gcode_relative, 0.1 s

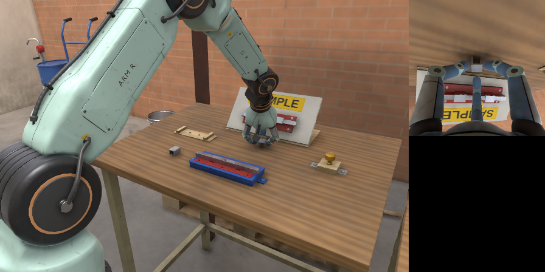R 623 -102 29, 45 9 -89, 28 93 24, 32, tips 0 -24 146, 21 12 146, -21 12 146. Base. Camera -238 -373 456, 79 44 -42, 47 -88 -5

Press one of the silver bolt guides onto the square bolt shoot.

G91 G1 X0.3 Y-0.2 Z-0.9 A0.0 B0.0 C0.0 S25.5
M100 (thumb) 0.0 1.3 0.3
M100 (index) -0.2 -1.1 0.2
